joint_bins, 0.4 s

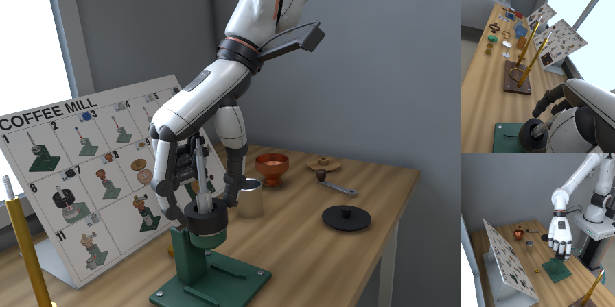R joints -14 19 111 40 46 -98, 560 259 928, -7 4 -100, 44 90 0, 37, tips 9 28 177, 33 110 178, 9 63 100, -14 58 89, -31 58 79. Torso joints 507. Base. Camera 231 577 1168, 62 -70 -35, -77 -64 -8

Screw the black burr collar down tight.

128 128 128 128 128 128 22 125 139 128 132 117 127 128 128 128 128 128 128 128 128 128 128 128 128 128
